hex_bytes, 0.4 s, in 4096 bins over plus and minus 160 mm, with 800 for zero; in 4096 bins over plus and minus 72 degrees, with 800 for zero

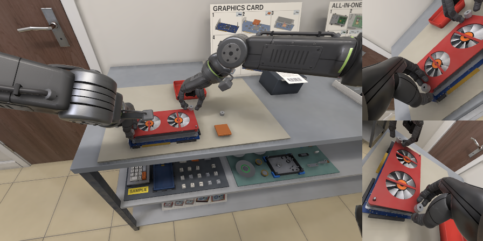R 32 322 387, 2 100 0, -96 2 27, 22, tips 13 22 104, 20 57 105, 5 57 105, -8 33 53, -18 33 49. L -134 320 281, 0 100 -2, 12 -2 -99, 22, tips 12 -22 105, 20 -57 105, 5 -56 105, -8 -34 53, -18 -33 48. Base. Camera 387, 0 71 71, 100 0 0

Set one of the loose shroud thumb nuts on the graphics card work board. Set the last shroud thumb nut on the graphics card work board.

80F80C7F87FD7FED06B838008008008008008008008008008008008008008008007F5805802800801D0EB998008008008008008008008008008028018138047FE818800800800
